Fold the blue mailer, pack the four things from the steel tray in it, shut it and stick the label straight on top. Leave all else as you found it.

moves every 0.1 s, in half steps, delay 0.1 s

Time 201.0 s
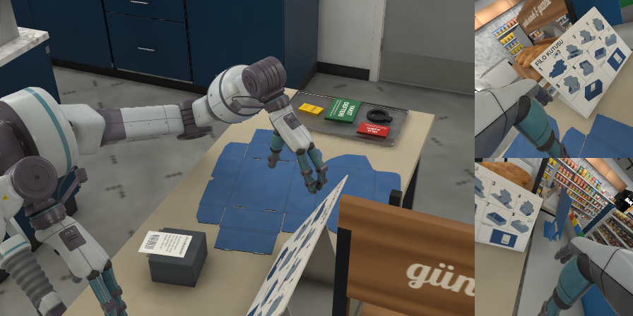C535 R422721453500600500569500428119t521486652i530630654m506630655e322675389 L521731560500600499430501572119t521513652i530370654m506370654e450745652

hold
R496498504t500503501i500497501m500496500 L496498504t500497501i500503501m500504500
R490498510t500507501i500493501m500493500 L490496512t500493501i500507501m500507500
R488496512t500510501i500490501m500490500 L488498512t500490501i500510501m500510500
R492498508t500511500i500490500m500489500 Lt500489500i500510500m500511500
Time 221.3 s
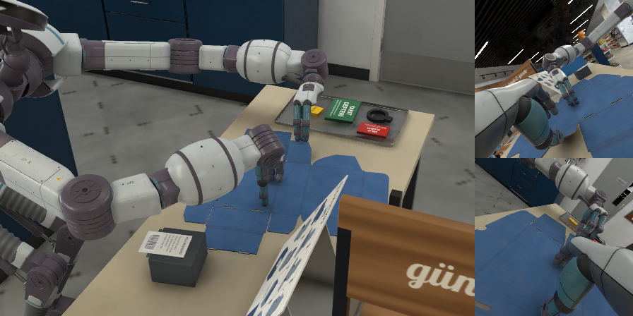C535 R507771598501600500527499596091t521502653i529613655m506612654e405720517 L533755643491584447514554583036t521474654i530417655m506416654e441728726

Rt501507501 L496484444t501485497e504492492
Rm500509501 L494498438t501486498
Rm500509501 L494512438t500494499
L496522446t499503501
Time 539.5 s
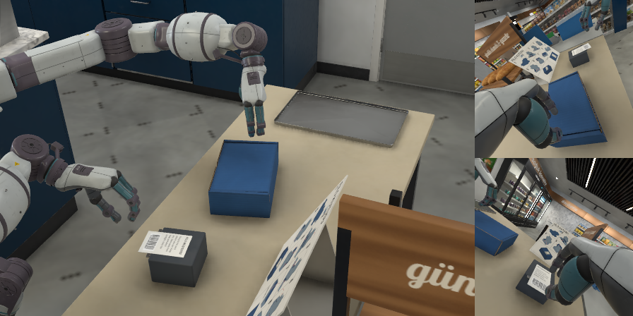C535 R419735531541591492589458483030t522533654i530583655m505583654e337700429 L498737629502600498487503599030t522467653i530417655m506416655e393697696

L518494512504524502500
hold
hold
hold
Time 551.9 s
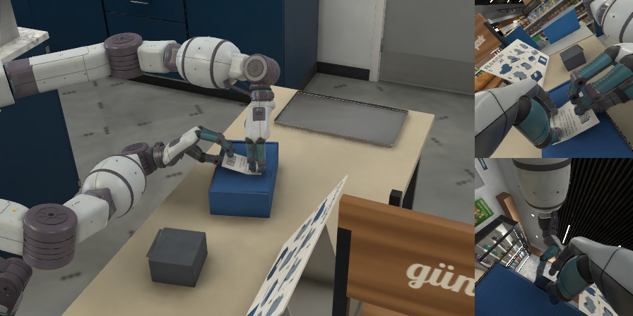C535 R476748607591540490540409495016t522539654i530575655m505576654e384729505 L499749601501600500501500600029t521467653i530418654m506417654e403701674

R492504504 Lt500500501i500498500m500498501
R490504504 Lt500495499i500502500m500501500
R490502504t499504499 L502546504504500502500t500492498i500505499m500502499
R490502504 L502546504t500493499m500502500
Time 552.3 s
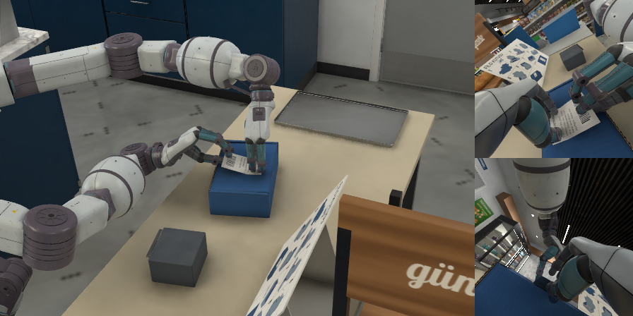C535 R475748607591540490540408495016t522539654i530575655m505576654e384730504 L499749601501600501501499600029t522467653i530418654m506418654e404701674

R488502504
R488502504t499504498e502492502 Lt500493499
R488502504t499504498e502492500 Lt500495499
R490502506 Lt500496500i500501501
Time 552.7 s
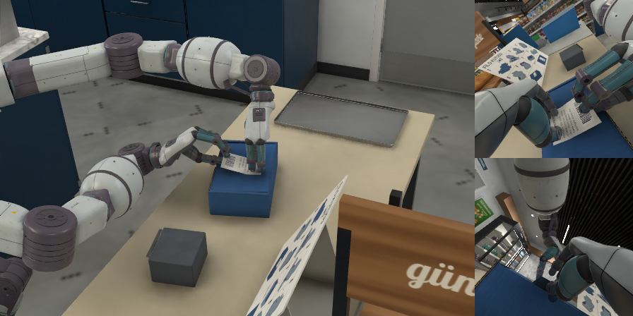C535 R474748607591540490540408495015t522540654i530575655m505576654e384730504 L498750601500600501501499600024t522464652i530421653m506420653e404701674

R486504506 Lt499498500i500499501m500499501
R480500506 Lt499499500m500498501
R474500508 Li499498501
R472500508t500503499 Lt498500500i499497501
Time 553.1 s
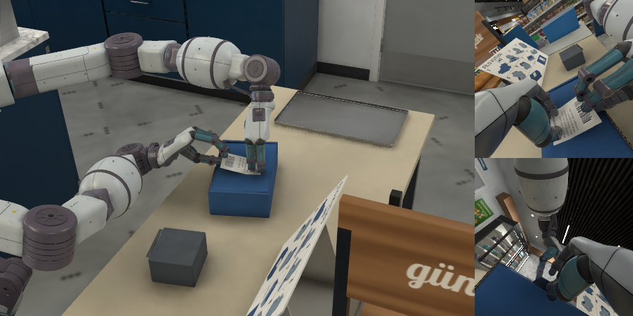C535 R472748608591540490540408495014t521541653i530575655m505576654e384730504 L498750601500600501501499600023t523464652i530422653m506420653e404701674

R482504504t500499501 Lt498501500
R488508502t500497501 Li500496501m500497501
R492506502e500496500 Lt499502501
hold
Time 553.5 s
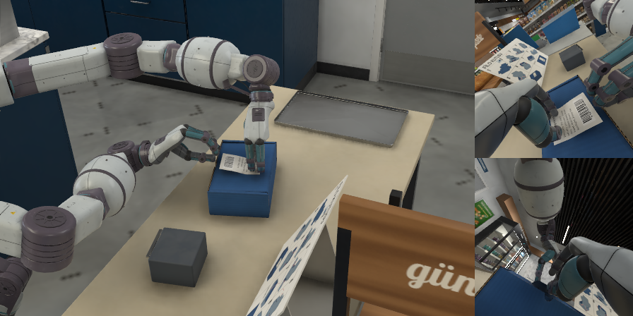C535 R466747609591540490540409495013t521542653i530575655m505576654e384730503 L498750601500600501501499600023t523464652i530422653m506420653e404701674

Lt499501501
Li500497501
hold
hold
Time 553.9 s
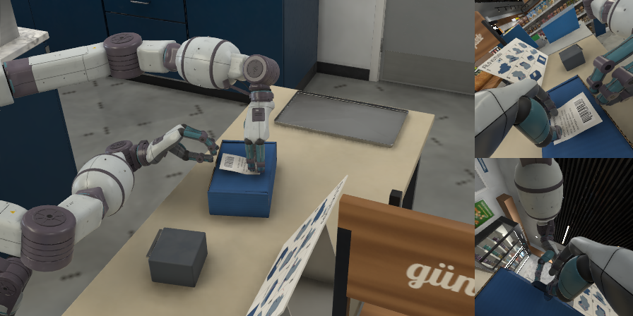C535 R465747609591540490540409495014t521541653i530575655m505576654e384730503 L498750601500600501501499600023t523463652i530421653m506419653e404701674

Lt499503501
R508510500
R512512500
R512512502
R510510502
R508508502 Li500496502
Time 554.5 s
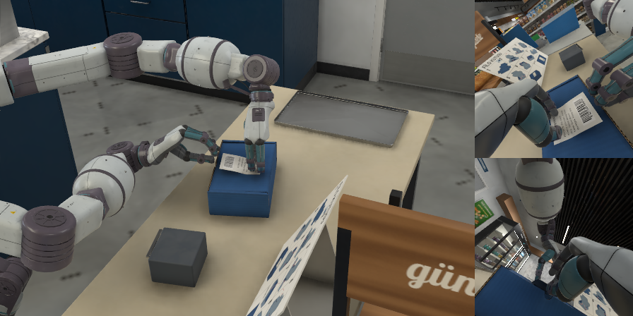C535 R466747609591540490540409495014t521541653i530575655m505576654e384730504 L498750601500600501501499600023t523464652i530421653m506419653e404701674

hold
hold
R476486476498496506500e496480462 L508518504i500496501
R448468448498492514500e486464416 L504492506
R444458420498486524500e471454376 L484474506
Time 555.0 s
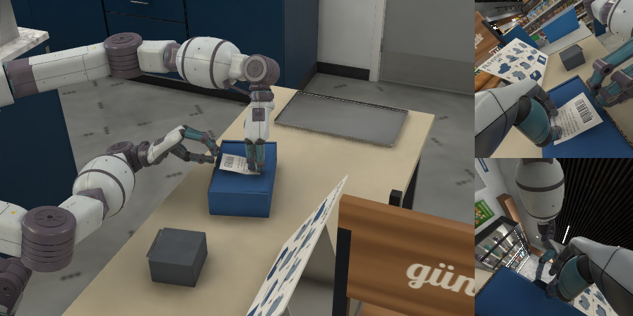C535 R464747608590542491541409496015t521541653i530575655m505576654e383729502 L498750601499600501501499600023t523464653i530421654m506419653e404701674

R453462408498480532500e459444364 L460460504t499501500
R459462402498478534500e447440358 L440466506498498498500t499501500i500499501
R461464402498478534500e435436358 L434486508i500499500
R465470404498478536500e427434366 L434500510496498500500
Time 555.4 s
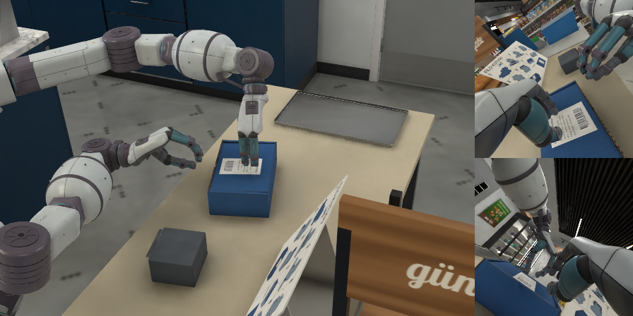C535 R454740591582558500558418503015t521541653i530575655m505576654e376719476 L492744602500600502501498600028t522466653i530417654m506417654e400698682

R467470404500476538500e417430372 L438506508t500501500
R465470402500476538500e409428383 L452516506
R465466408500478534500e407430395 L468526504498500502500
R478478440500486522500e438454434 L484536502
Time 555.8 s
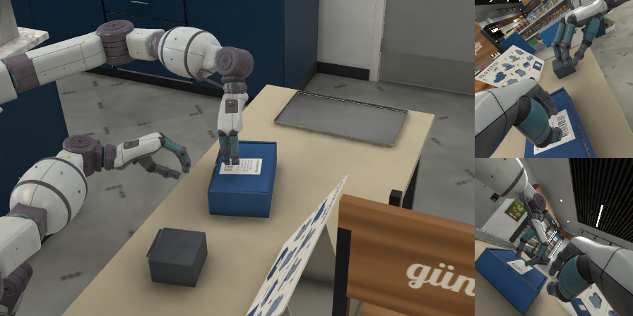C535 R446735573564576510574435515015t521541653i530575655m505576654e360705450 L480745604501600500500500600030t521467653i530417654m506417654e393698695

R492492476 L494540502
L502530500
L506512502
L520510498
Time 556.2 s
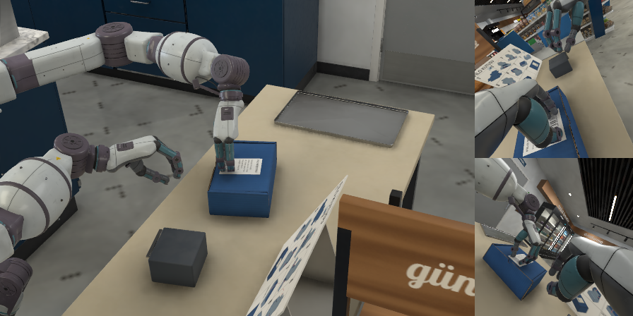C535 R443732565556582514579442520014t521541653i530575655m505576654e352700442 L478750604500600500500500600029t522467653i530417654m506417654e392701697

L538510496m500499501
L550510496t497501500
L552510496i500500501
L550512496m499499501e522498458
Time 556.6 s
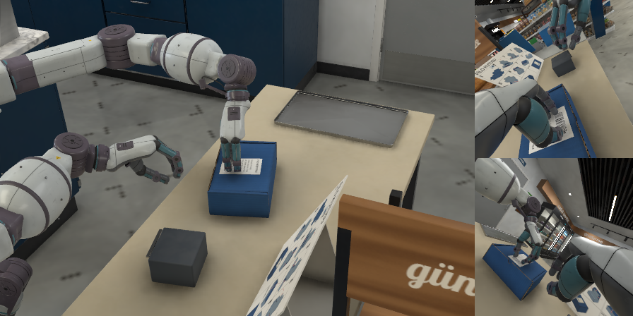C535 R443732565556582514579442520014t521541653i530575655m505576654e352699442 L483750603500600500500500600029t524467653i530417654m506417654e395702692

L550512496t496501500
L550512498m499498501
L548514496
L534514498t498501501i500499500
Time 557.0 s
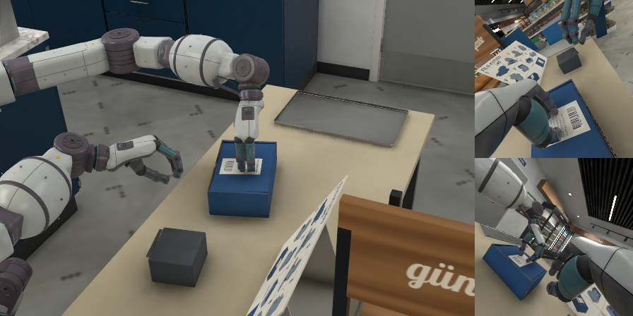C535 R442732565556582514579442520014t521541653i530575655m505576654e352699442 L492749602500600499500501600029t521467653i530418655m505418654e400701683

Lm500498501
hold
Lt497502500i499499499
hold
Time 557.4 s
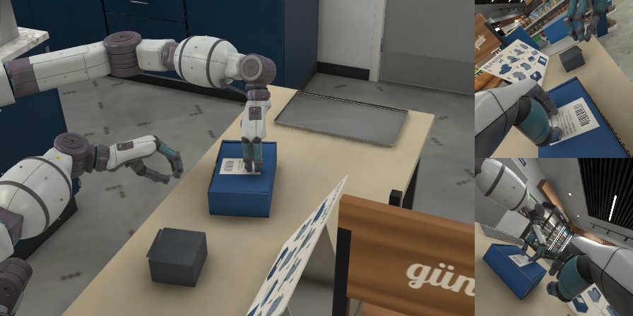C535 R442732565556582514579442520014t521541653i530575655m505576654e352699442 L496749602500600500500500600029t522467654i530417655m505417654e402702678

Li500499500m501498501
Lt496502500
R500500500
R500498500 Li500501500
hold
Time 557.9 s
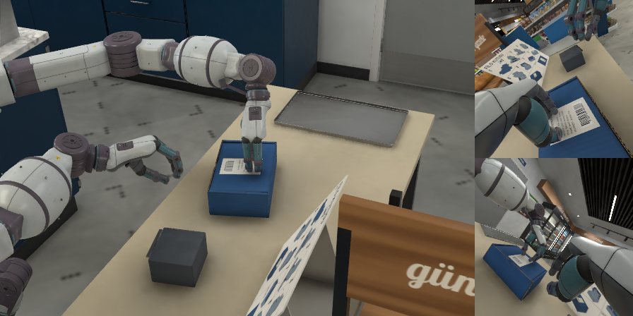C535 R442732565556582514579442520014t521541653i530575655m505576654e352699442 L496749602500600500499500600030t522467653i530416655m506417654e402701679

hold
hold
L500476508m499497502
L494440518500498500500e490470518
L478426542496490500500t500501500m500499500e474466554
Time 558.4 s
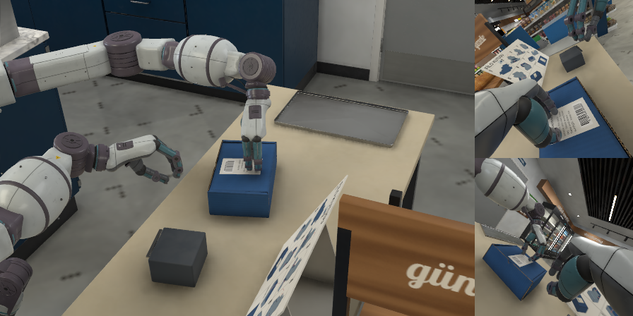C535 R443732565556582514579442520014t521541653i530575655m505576654e352699442 L496747602500600500499500600032t519468653i530417654m506415656e402701679

R496498500 L456444568494484500500t502499500m500502499e449480594
L447464588492482498500t503499500e435498614
L447472592490482498500e429500612
L447480590490480500500m500501499e427506604
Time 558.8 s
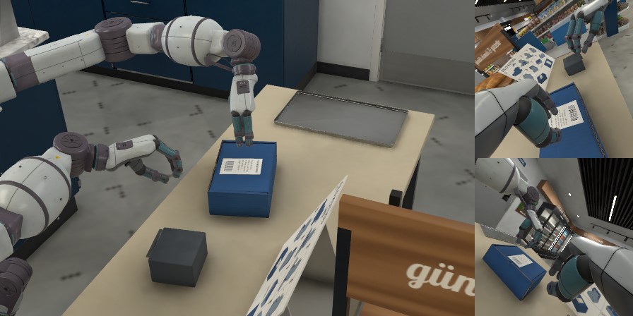C535 R442732565556582514579442520014t521541653i530575655m505576654e352699442 L488736616502600496489504599031t521468653i530417654m506416655e393696695

L447478588490480500500e421500598
L444476586492482500500
L445474588492482500500
L445476588492480500500
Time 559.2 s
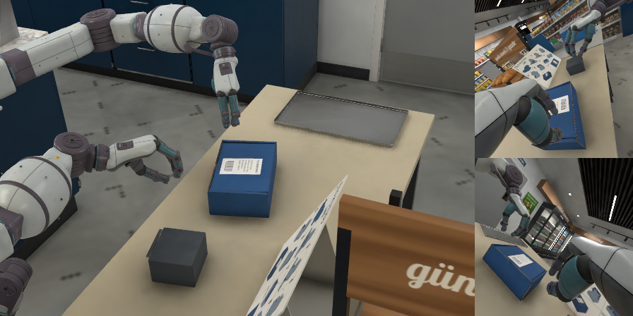C535 R442732565556582514579442520014t521541653i530575655m505576654e352699442 L477731633504599491476510596030t521468653i530417654m506417654e377697715

L447476590492480498500
L445478588492482498500
L448478582492482500500
L466486552
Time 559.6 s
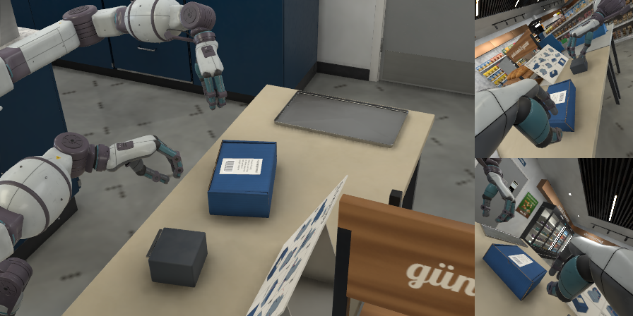C535 R442732565556582514579442520014t521541653i530575655m505576654e352699442 L466726651507599486463516591030t521468653i530417654m506417654e359699730

L488494520498496502500
hold
hold
hold
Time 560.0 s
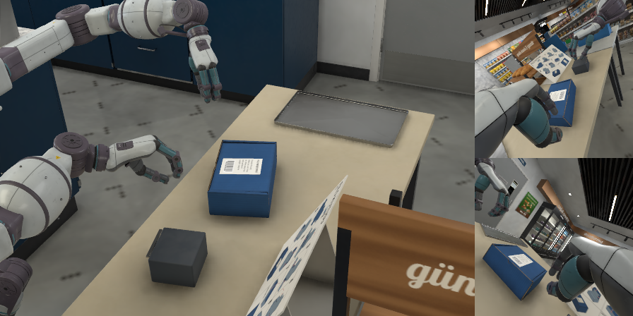C535 R442732565556582514579442520014t521541653i530575655m505576654e352699442 L463725656507599484459517590030t521468653i530417654m506417654e352699735

L498500502
hold
hold
hold
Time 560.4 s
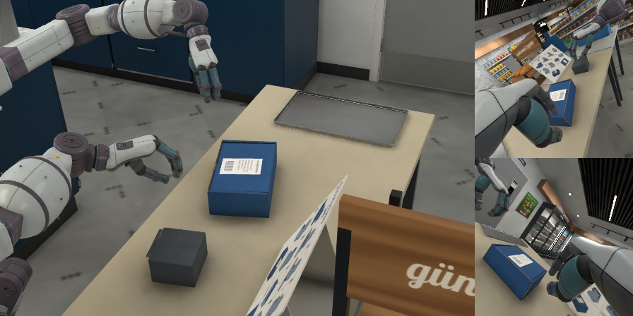C535 R442732565556582514579442520014t521541653i530575655m505576654e352699442 L463725656507599484460517590030t521468653i530417654m506417654e353699735

hold
hold
hold
hold
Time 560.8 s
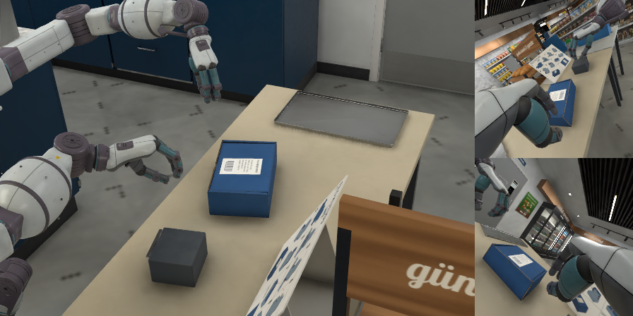C535 R442732565556582514579442520014t521541653i530575655m505576654e352699442 L463725656507599484460517590030t521468653i530417654m506417654e353699735

hold
hold
hold
hold
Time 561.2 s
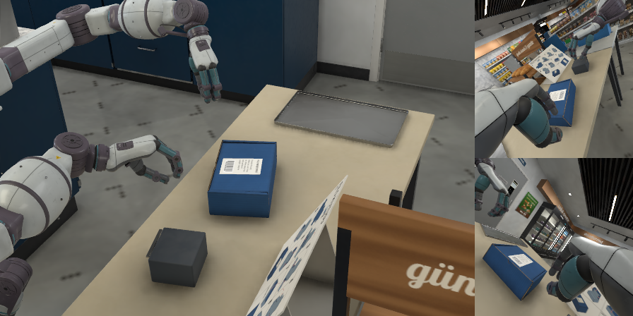C535 R442732565556582514579442520014t521541653i530575655m505576654e352699442 L463725656507599484460517590030t521468653i530417654m506417654e353699735

done
